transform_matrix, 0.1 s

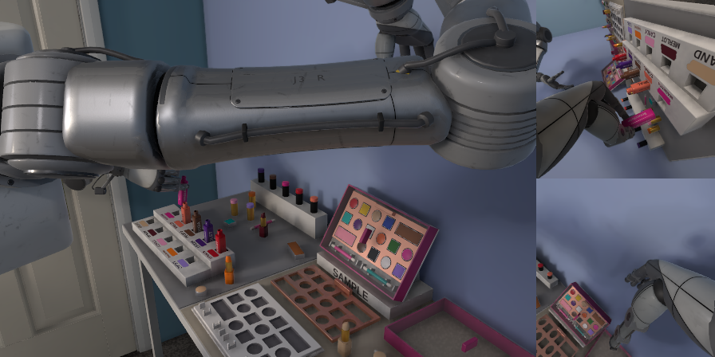R 642 -263 423, 0 0 -100, 100 0 0, 104, tips 9 -10 133, 25 112 135, 7 113 135, -11 113 131. L 557 295 116, 91 -8 -41, 8 100 0, 5, tips 16 -36 134, 17 -65 135, 7 -49 67, -11 -46 61. Camera -79 -683 614, 64 66 -39, 71 -71 -3
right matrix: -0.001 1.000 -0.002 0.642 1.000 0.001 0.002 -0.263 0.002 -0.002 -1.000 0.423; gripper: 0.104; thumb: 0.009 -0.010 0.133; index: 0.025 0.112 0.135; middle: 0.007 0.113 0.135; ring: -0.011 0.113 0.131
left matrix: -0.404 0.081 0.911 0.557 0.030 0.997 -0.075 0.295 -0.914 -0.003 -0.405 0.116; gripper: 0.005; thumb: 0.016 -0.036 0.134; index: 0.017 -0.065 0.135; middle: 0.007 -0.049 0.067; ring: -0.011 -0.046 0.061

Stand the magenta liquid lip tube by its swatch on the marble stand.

right matrix: -0.001 1.000 -0.001 0.642 1.000 0.001 0.000 -0.263 0.000 -0.001 -1.000 0.423
left matrix: -0.207 0.151 0.967 0.533 0.032 0.989 -0.147 0.295 -0.978 0.000 -0.209 0.112; gripper: 0.000; thumb: 0.018 -0.057 0.127; index: 0.021 -0.045 0.128; ring: -0.011 -0.046 0.060
